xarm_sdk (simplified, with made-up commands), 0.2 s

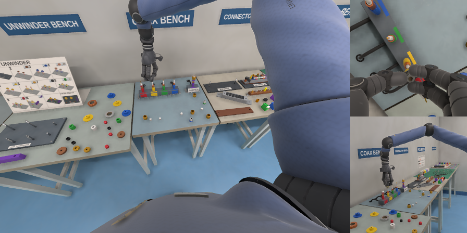R 839 11 130, -7 5 -100, -84 54 9, 0, tips 0 -14 158, 15 9 160, -15 9 160. Base. Camera 133 -17 566, 63 -12 -77, -18 -98 0
arm.set_servo_cartesian([839.4, 11.4, 130.4, 174.8, 0.2, -122.6])
arm.set_gripper_position(1)
arm.move_thumb(0.0, -13.6, 158.4)
arm.move_index(15.2, 9.0, 160.2)
arm.move_middle(-15.2, 9.0, 159.9)
base.move(0.0, 0.0, 0.0)

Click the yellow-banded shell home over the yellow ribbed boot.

arm.set_servo_cartesian([839.6, 10.6, 113.4, 174.8, 0.2, -122.7])
arm.set_gripper_position(0)
arm.move_thumb(0.0, -9.6, 156.4)
arm.move_index(15.2, 5.8, 158.3)
arm.move_middle(-15.2, 6.8, 158.2)
base.move(-0.1, 0.0, 0.0)
